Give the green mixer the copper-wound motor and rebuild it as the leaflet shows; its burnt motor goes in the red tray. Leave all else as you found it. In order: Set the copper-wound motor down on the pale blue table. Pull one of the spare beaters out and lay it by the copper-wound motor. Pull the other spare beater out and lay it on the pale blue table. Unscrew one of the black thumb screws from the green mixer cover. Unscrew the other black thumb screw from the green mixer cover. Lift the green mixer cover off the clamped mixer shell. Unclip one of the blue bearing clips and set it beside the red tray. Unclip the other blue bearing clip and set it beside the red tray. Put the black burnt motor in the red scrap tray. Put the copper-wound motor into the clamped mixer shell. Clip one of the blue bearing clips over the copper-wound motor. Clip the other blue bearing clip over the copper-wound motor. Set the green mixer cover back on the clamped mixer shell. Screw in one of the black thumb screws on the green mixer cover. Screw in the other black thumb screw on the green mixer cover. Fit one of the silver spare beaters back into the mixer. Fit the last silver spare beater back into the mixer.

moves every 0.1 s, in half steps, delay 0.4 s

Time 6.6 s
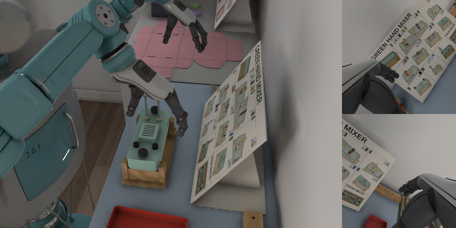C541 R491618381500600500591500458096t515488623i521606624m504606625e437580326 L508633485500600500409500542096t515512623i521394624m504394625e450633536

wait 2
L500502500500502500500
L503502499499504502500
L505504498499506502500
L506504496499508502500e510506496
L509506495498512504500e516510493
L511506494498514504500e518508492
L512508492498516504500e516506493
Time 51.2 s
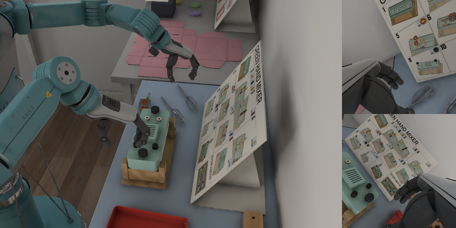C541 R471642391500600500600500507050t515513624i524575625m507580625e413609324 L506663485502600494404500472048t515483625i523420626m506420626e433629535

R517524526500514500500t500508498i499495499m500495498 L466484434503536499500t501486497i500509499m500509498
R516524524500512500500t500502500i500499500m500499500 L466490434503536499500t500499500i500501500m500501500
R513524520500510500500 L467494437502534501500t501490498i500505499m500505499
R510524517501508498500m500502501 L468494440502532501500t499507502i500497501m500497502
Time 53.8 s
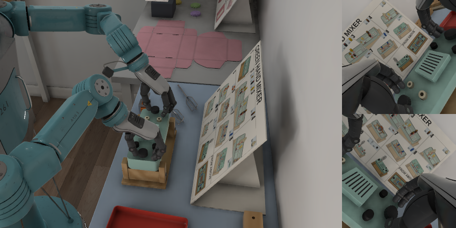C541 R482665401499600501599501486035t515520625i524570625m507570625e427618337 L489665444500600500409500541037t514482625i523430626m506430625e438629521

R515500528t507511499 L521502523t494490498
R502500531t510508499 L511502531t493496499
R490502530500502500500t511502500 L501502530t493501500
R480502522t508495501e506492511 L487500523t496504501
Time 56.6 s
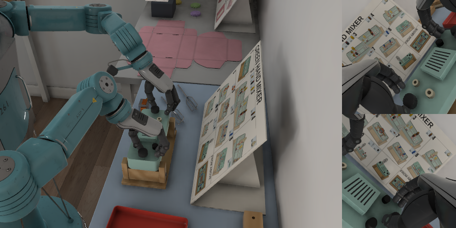C541 R483665404500600501599500485033t523522624i524570625m507570625e429619340 L490665447500600501409500541034t508479624i523430626m506430625e438629522

R526500504t497511499 L529500497t504486499
R522500515t501513499 L528500511t500485498
R514500525t505512499 L521500522t496487498
R505498530t509510499 L512502529500500500500
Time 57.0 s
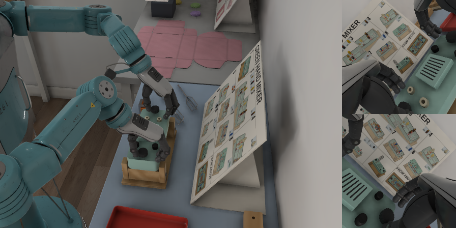C541 R485665400499600501599501485043t515513625i524570625m507570625e427618337 L490664442500600501409499542044t515489625i523430626m506430625e438629518

R494500532t512506500 L502502531t492498500
R481502527t513499501 L489502526t493503501
R474502515t510493503 L482502518t493507502
R473502502t506489503 L476502505t496510502
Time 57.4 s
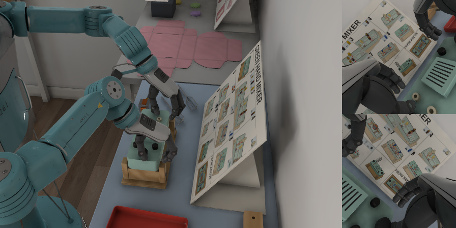C541 R489665401499600500599501485032t505524623i524570625m507570625e429618340 L495664442500600501409500542027t522472623i523430626m506430625e439628516

R474502489t501487503 L473502498t499512502
R469502485t497488502 L466500493t502512502
R468500487t495491501 L465500495t505510502
R480498492t494494500 L477500497t507505501
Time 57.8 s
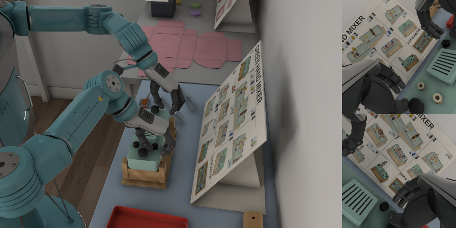C541 R487664406500600501599500485021t519535622i524570625m507570625e431618342 L494664447500600500409500541021t513466622i523430626m506430625e438629521

Rt496501500 Lt503499500
R499500502t497503500 Lt501497500
Rt498504500 L500500500t500496500
R503500499 L502500496
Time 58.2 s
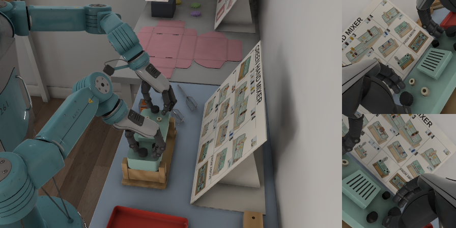C541 R481665404500600501599500485034t520521625i524570625m507570625e428618339 L487664447500600500409500542034t512479625i523430626m506430625e437630523

R515500489 L510500485
R527502481 L522500472
R530502480 L524500473
R528502483t500503499 L523500479t501495499
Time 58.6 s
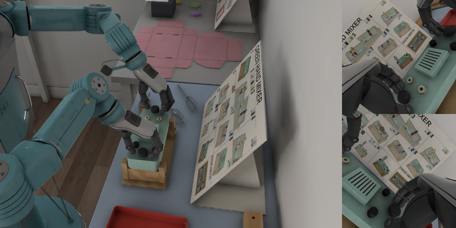C541 R480665403500600501599500485033t516522625i524570625m507570625e428618338 L487664447500600500409500542033t515478625i523430626m506430625e437630524

R528502494t501507499e504494506 L528500490t501491499
R527500507t502510498 L530500501t499489498
R523498518t504511499 L527500513t496488498
R515498528t507510499 L523500524t494491498
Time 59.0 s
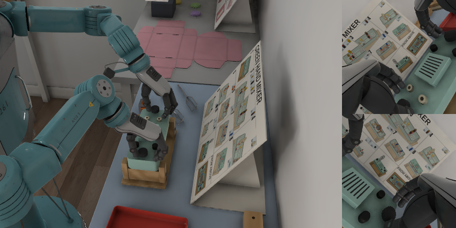C541 R483665400499600500599501485038t515517625i524570625m507570625e427619337 L489664443499600500409499542039t515484625i523430626m506430625e438630519

R502498531t510508499 L511502531t492496499e495494522
R492500531t511501500 L499502530t493501500
R480502522t509495501 L487502523t496504501
R474504511t505492502 L481502516t498506501
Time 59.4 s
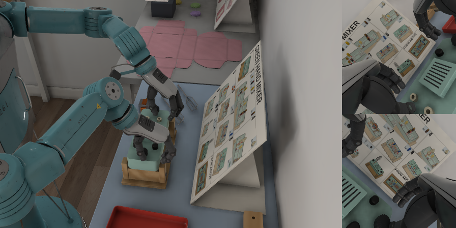C541 R488665400499600500599501485034t508522624i524570625m507570625e429618339 L494664441500600500409499542030t521475624i523430626m506430625e439629516

R475502498t501491502 L477500504t500507501
R479500489t498491502 L476500495t502508501
R486500481t496493502 L479498483t504507501
R493500475t493495501 L484498476t506506502
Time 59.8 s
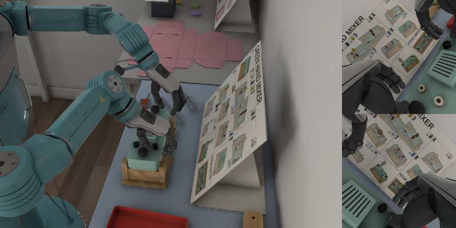C541 R488664405500600501599500485023t519532622i524570625m507570625e431618342 L495664447500600500409500541024t512469623i523430626m506430625e438628520

R503500471t491497501 L495498470t508503502
R513502473t490500500 L506500470t510498501
R523502481t491505499 L516500476t509493500
R529500492t494508499 L525500486t506489499
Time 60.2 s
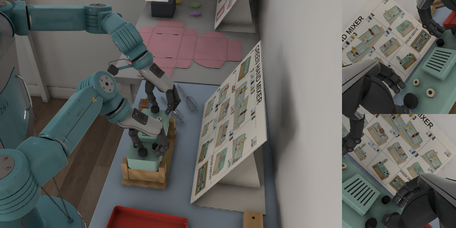C541 R483665404500600501599500485032t523523624i524570625m507570625e429618340 L491664447500600501409500541032t508477623i523430626m506430625e437629522

R526500506t498510499 L528500500t502488499
R521500517t502509499 L526500511t498488498
R512500524t505508499 L520498521
R507498526t509506499 L512500529t494495499
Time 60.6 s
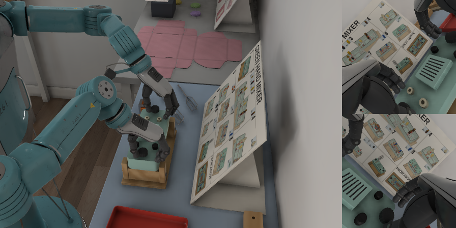C541 R485665400499600501599501485041t513515625i524570625m507570625e427618337 L490664442499600501409499542041t517486625i523430626m506430625e438629518

R513496512t511502500 L501500530t492500500
R518494488t511497501e496492494 L489502526t491504501
R498494467t506496501 L482504518t492509502
R472496463t500496501 L474504507t495512502
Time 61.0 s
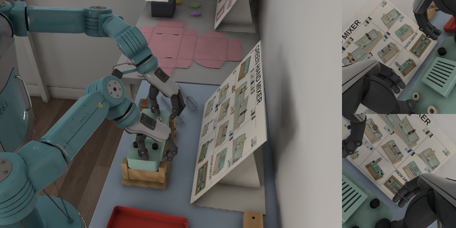C541 R489665401500600500599501485030t506526623i524570625m507570625e429618340 L495664442500600500409499542027t523472623i523430626m506430625e439629516

R454498481t498496501 L461504499t498513502
R449500503 L457504495t502512502
R458504528 L470502494498500499500t505509502
R475508541 Lt504501501
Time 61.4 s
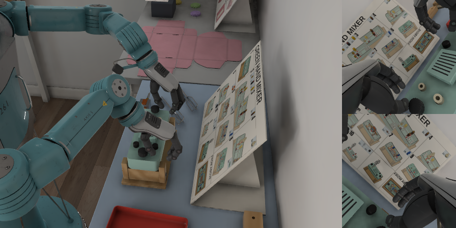C541 R491664399499600501599501485029t518527623i524570625m507570625e429617339 L494664447500600500409500541021t513466622i523430626m506430625e438629521

R489508532t499500500 Lt503497500
L500500500
Lt501497499
hold
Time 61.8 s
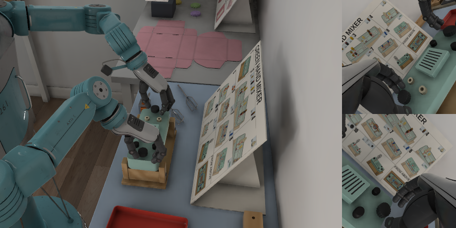C541 R481664399500600501599500485032t516523624i524570625m507570625e426618336 L486664447500600500409500542035t512480625i523430626m506430625e437630524

R503500499 L503500497
R515500489 L512500486e507488483
R528500479 L522498472502500501500e511486468
R530500480e497494497 L524498473
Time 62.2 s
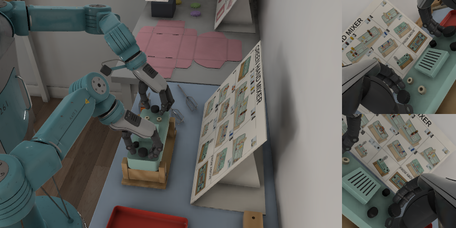C541 R480665403500600501599500485032t515523624i524570625m507570625e428618338 L486664447500600500409500542032t515477625i523430626m506430625e437631524

R528500485 L523498479
R528500494t500507499 L527500492t500490500
R528500505t502510499 L527500498t499488499
R523500518t504510499 L510496491t496488499
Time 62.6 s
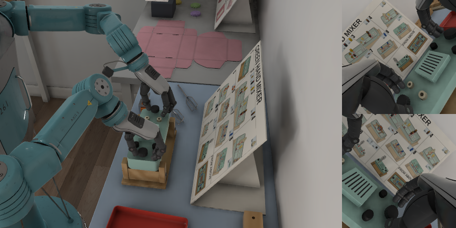C541 R482665401499600501599501485035t515520625i524570625m507570625e427618337 L488664444500600500409500542036t514482625i523430626m506430625e438629521

R516498524t507510499 L489494485t494491498
R510494502t510507500 L470494499t496497499
R501492477t511501501 L463498522t500503500
R474494472t506498501 L473504541t501505501
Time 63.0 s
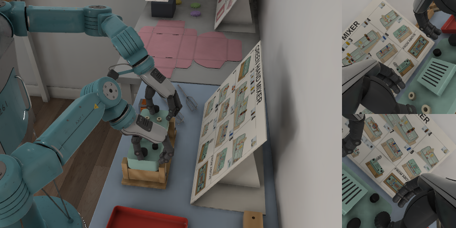C541 R487665399499600500599501485037t510518624i524570625m507570625e428618338 L492664440500600500409499542035t520480625i523430626m506430625e439628516

R451498489t499496501 L490508546
R451504521t497495500 L499506530t500503501
R464508546500506500500t497494500e520496525 L500502511499508502500t500501500
R481506537500534500500t498496500e533492546 L502500501499544502500
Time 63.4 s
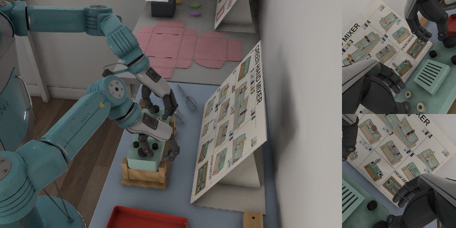C541 R490664399499600501599501485027t517529624i524570625m507570625e428618338 L488663441500600500409500541027t515472624i523430626m506430625e439628518

R494504515499564502500t499499500e539494559 L502500501500582500500
R499500502499576502500e538492565 L501500503500598500500
R500502500499578502500t500501500e534472566 L500500500500600500500
R500500500500580500500e528448570 L501500498498602499500
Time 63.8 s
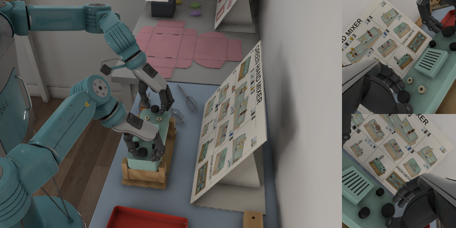C541 R480664402500600501599500484032t516524624i524570625m507570625e427618337 L486664447500600500410500543032t515477625i523430626m506430625e437630524

R500498500498582499500e521436571 L500500500498604499500
R500498500498578499500e516446571 L500500500498600499500
R502500501500572500500e510456565 L501498498500594500500
R501500498500554500500e505466547 L499500497500570500500
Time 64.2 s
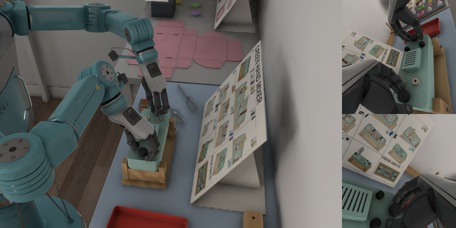C541 R480665404499600501578501438033t515523624i524570625m507570625e435615350 L487664447500600501455499589032t515477624i523430626m506430625e436630526

R500498500500526500500 L498500499501534498500
L499500502503510499500
hold
hold
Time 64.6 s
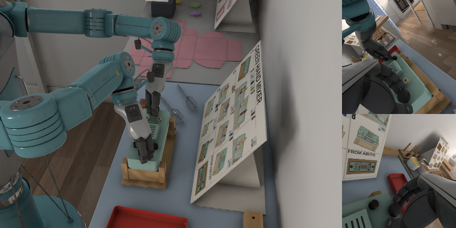C541 R480665404500600501532501405032t515523624i524570625m507570625e439603364 L487664447500600500525500597032t515477624i523430626m506430625e440628510

hold
R500500500500498500500t500504500i500495500m500495500e497490501 L502500501500496500500t500495500i500506500m500505500
R500500500500494500500e496484500
R500500500500494500500t500504500i500495500m500495500e496484500 L500500500500494500500t500495500i500506500m500505500
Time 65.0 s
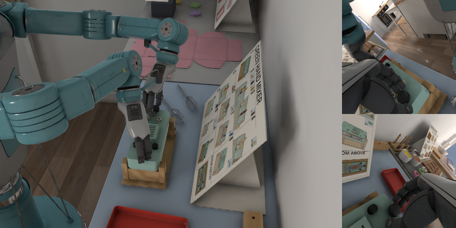C541 R480664404500600501520500402032t515523624i524570625m507570625e439601367 L486664447500600500540500592032t515477624i523430626m506430625e440626504

R500500500500494500500t500504500i500495500m500495500e497490501 L500502500500494500500t500496500i500506500m500505500
R500500500500494500500i500495500m500495500e498494499 L500500500500494500500t500496500i500506500m500505500
R500500500500494500500t500504500i500500499m500495500e499498497 L500500500500494500500t500499499i500502499m500501499
R500500500500494500500t500502499i500498499m500498499e500498500 L499502502500494500500t500493498i499504498m500502498
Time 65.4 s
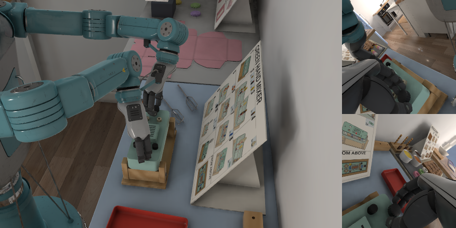C541 R480664404500600501522501403026t515526624i524566625m507567625e438599368 L487664447500600500538500592024t515473624i523434626m506434625e440626504

R500500500500488500500t501508498i499495499m500497498 L501502503500488500500t501487496i499506497m500505497
R500500500500456500500t501510497i499493499m499495497 L502500501500456500500t502484495i499508497m500507497
R500500500500422500500 L502500501500422500500
R500500500500404500500t500511497i499493498m500495498 L499500502500402500500t502486496i498509498m499506498
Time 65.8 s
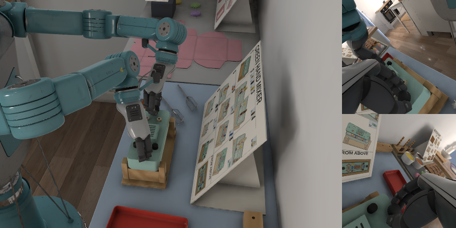C541 R480664403500600500526500404020t515529624i524564626m507562626e438598367 L486664447500600500534500594020t515472625i524438626m506437626e440626506

R500500500500398500500t500512497m500494498 L500500500500398500500
R500500500502398501500t500513496i499492497m500493497 L500500500498398499500
R499500502502400501500t501514496 L502500501498398499500
R499500502500400500500e454514423 L502500501500398500500e497494507
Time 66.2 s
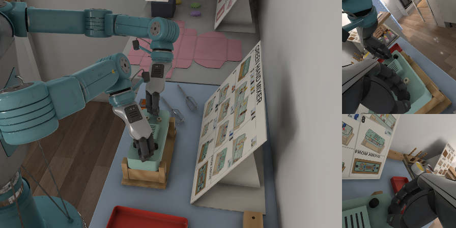C541 R480665403500600500555500416018t516530624i524563626m506562625e436597361 L487664447500600501504499600017t515469624i524438625m507437624e439630516

R499500502500398500500i498492498 L502500501500398500500e509484478
R499500502502404501500 L502500501500402500500
R499500502502412501500 L502500501500410500500
R499500502502416501500 L500500500500416500500
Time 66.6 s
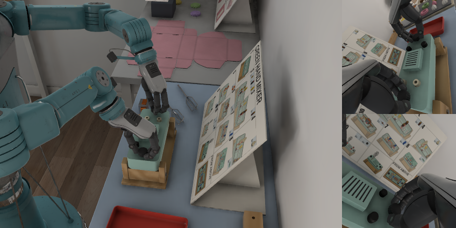C541 R480665403500600500597501476017t515531624i524563625m506562625e428598343 L486664447500600501435499576017t515470624i524438626m506438624e436629527

R499500502502420501500 L500500500501420498500
R499500502500422500500 L500500500501422498500e510488433
R499500502500418500500e517558505 L500502500500418500500e507462429
R499500502500412500500e527570518 L500502500501412503500e504442422
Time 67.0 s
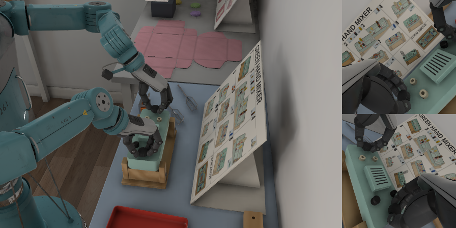C541 R480665403500600500590500544017t515531624i524563625m506562625e420602332 L487664447499600500401499516017t515470624i524438626m506438624e438627520

R498502499500404500500 L500502500502406501500e496442414
R499502502500398500500 L499500502500400500500e490460403
R499500502500416500500 L499500502500418500500
R497500501500454500500 L500500500501456498500
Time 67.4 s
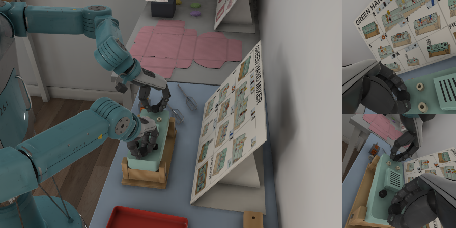C541 R480664403500600500550501587017t515530624i524562625m506562625e420610330 L487664447500600499409500458017t515470624i524438626m506438624e440623506

R497500501
hold
hold
R500500500500500500500
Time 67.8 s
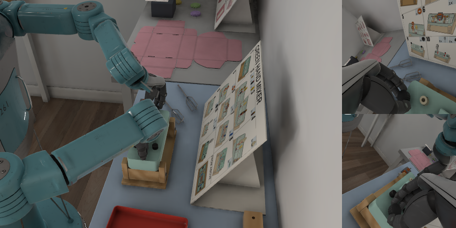C541 R480664403500600500485500599017t515530624i524562625m506562625e429618340 L487664447499600499455499411017t515470624i524438626m506438624e439615487

hold
hold
hold
R500500500500500500500
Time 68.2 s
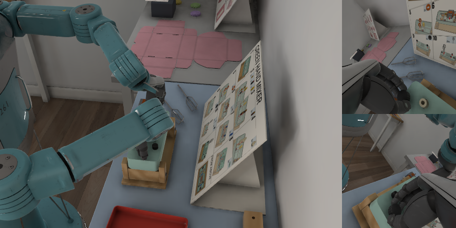C541 R480664403500600500479500598017t514530624i524562625m506562625e430618341 L487664447500600500461500408017t515470624i524438626m506438624e438616486

hold
hold
hold
Rt502511497i499494498m500495498 Lt502489497i499507498m500503499
Rt501504499i500498499m500498499 Lt501496499i500502499m500501499
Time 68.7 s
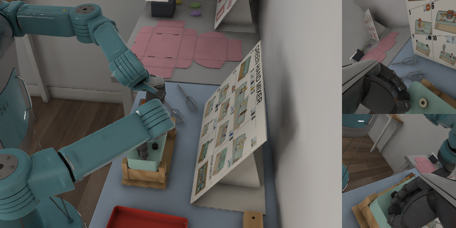C541 R480664403499600501478499598017t514530624i524562625m506562625e430618341 L487664447500600500460500408017t515470624i524438626m506438624e438616486

Rt500499500i500501500m500501500 Lt500501500i500499500m500499500
Rt500499500i500501500 Lt500501500i500499500m500499500
Rt500499500i500502500m500502500 Lt500502500i500498500m500498500
Rt500498500i500503500m500503500 Lt500502500i500497500m500497500
Rt500495500i500507500m500507500 Lt500505500i499493500m500494500
Rt501493500i500508500m500508500 Lt501506500i500492500m500493500
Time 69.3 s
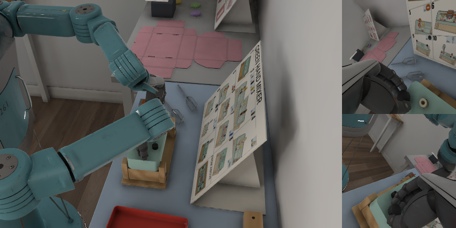C541 R480664403499600501478499598019t514529624i524563625m506562625e430618341 L487664447500600500460500408019t515471624i524437626m506437625e438616486

Rt501496500
Rt501498500 Lm500497501
hold
hold
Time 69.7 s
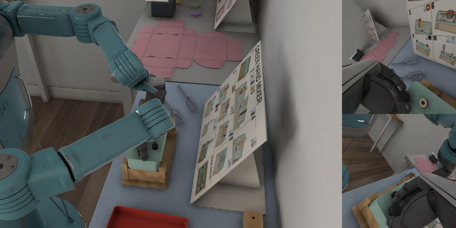C541 R480664403499600501478499598026t514526624i524567625m506566625e430618341 L487664447500600500460500408026t514474624i524433626m506433625e438616486

hold
R500478500498502499500 L500478500t500505501i500495500m501495500e499480497
R498458499498506499500 L499458497500504500500t500509501i500491500m501491500e496462498
R497460492498520499500 L497462486500522500500t500508500m500492500e498464506
R498474484500538500500 L497480475499540502500
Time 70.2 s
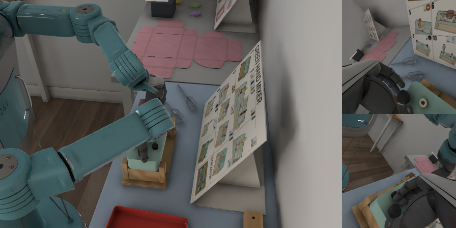C541 R480664403499600501478499598036t515522624i524573625m506572625e430618341 L487664447500600500460500408036t515479624i524427626m506428626e438616486

R498488478500550500500 L498494469499550502500
R499490476500554500500 L496498466500554500500
R497492475500554500500 L494500467500556500500
R497492475500554500500e459482462 L495502465500556500500
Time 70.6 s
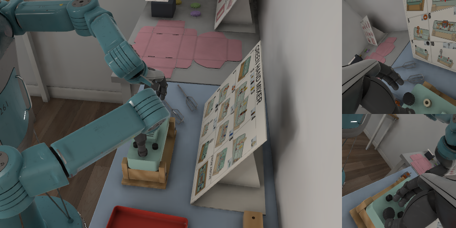C541 R479658402500600499489501599036t515522624i524573625m506572625e429615340 L486658445500600500451500413052t515487625i524419626m506419626e438610486

R499492476502556501500e462480467 L495502465500556500500
R499492476502556501500 L495500465498556499500
R497494475500554500500 L495500465498556499500
R497494475500554500500 L495502465500556500500
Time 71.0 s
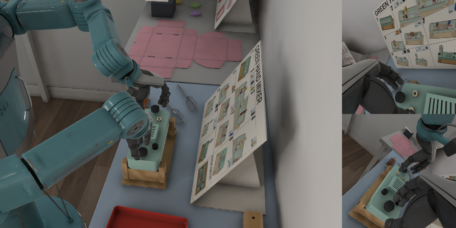C541 R479656397500600499528501596036t515521624i524573625m506572625e421613330 L485657438499600500421500439054t515488624i524419626m506419626e438609490

R499492476500556500500 L496502466500556500500
R499492476500556500500 L496502468497554501500
R499492476500556500500 L496514477497542501500
R498494478500552500500e490486494 L498530484500528500500
